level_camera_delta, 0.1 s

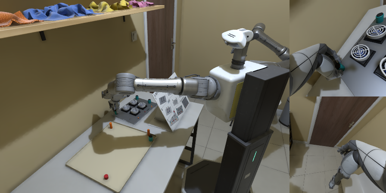R 782 457 1490, 0 100 0, -46 0 89, 104, tips 9 -10 133, 25 112 135, 7 113 135, -11 113 131. L -263 777 1160, 0 100 0, 57 0 -82, 22, tips 15 -31 134, 26 -69 135, 7 -69 135, -11 -47 60. Base. Camera 819, -2 49 87, 100 5 0

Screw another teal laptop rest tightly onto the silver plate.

R500500500500500500500 L501500500500486499502t500501500i500498500m500498500r500500500 B500500500
